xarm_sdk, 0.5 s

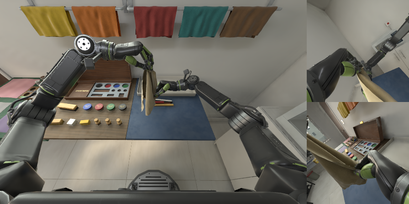R 529 -8 987, -57 73 -38, 79 61 1, 0, tips 14 40 125, 20 49 125, 5 47 126, -12 47 121, -28 49 109. L 479 17 1186, 6 -66 -75, -6 74 -66, 0, tips 12 -42 124, 21 -50 126, 3 -51 126, -13 -47 122, -27 -49 110. Base. Head 0 49. Camera 103 0 1405, 66 0 -75, 0 -100 0
right.set_servo_cartesian([528.6, -7.7, 987.3, 179.1, -67.9, 128.7])
right.set_gripper_position(0)
right.move_thumb(14.0, 39.8, 125.0)
right.move_index(20.3, 49.5, 125.2)
right.move_middle(4.6, 46.7, 125.8)
right.move_ring(-12.4, 46.7, 121.2)
right.move_little(-28.0, 48.9, 109.2)
left.set_servo_cartesian([478.9, 17.0, 1186.0, -138.3, 0.3, -175.2])
left.set_gripper_position(0)
left.move_thumb(11.6, -42.1, 124.5)
left.move_index(20.8, -50.2, 125.6)
left.move_middle(3.0, -50.8, 125.7)
left.move_ring(-12.7, -47.2, 122.1)
left.move_little(-27.1, -49.1, 109.6)
base.move(0.0, 0.0, 0.0)
head.move(0.1, 48.7)

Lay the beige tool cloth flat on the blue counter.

right.set_servo_cartesian([530.8, -37.8, 1008.2, 170.9, -59.4, 131.8])
right.move_thumb(17.7, 62.3, 115.7)
right.move_index(19.5, 37.2, 120.3)
right.move_middle(4.6, 40.8, 121.8)
right.move_ring(-12.4, 46.5, 121.1)
right.move_little(-27.8, 49.6, 109.2)
left.set_servo_cartesian([482.1, 23.0, 1182.7, -138.4, 0.3, -175.2])
left.set_gripper_position(4)
left.move_thumb(16.9, -64.3, 115.3)
left.move_index(19.6, -38.4, 121.0)
left.move_middle(4.0, -44.8, 122.6)
left.move_ring(-12.6, -47.0, 122.0)
left.move_little(-27.1, -48.9, 109.5)
